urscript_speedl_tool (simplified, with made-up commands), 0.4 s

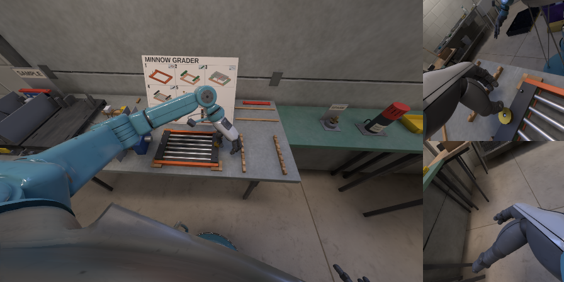R 425 587 -60, 6 49 87, 86 42 -29, 96, tips 15 -12 123, 21 106 124, 4 106 125. L 59 469 331, -1 100 -2, -87 0 50, 34, tips 13 -26 123, 24 -75 126, 6 -76 126. Base. Head 18 52. Camera 1370, 0 79 61, 100 0 0

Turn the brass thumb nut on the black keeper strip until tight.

right: speedl(in_tool([0.000, 0.000, 0.000, 0.00, 0.00, 0.00]), a=5)
right: rq_move(0)
right: set_thumb([0.000, 0.000, 0.000])
right: set_index([0.000, 0.000, 0.000])
right: set_middle([0.000, 0.000, 0.000])
left: speedl(in_tool([0.006, 0.037, 0.000, 0.01, -0.02, -0.20]), a=5)
left: rq_move(143)
left: set_thumb([0.004, 0.015, 0.003])
left: set_index([0.000, 0.000, 0.000])
left: set_middle([0.000, 0.000, 0.000])
set_base([0.000, 0.000, 0.000])
set_head([0.00, 0.00])
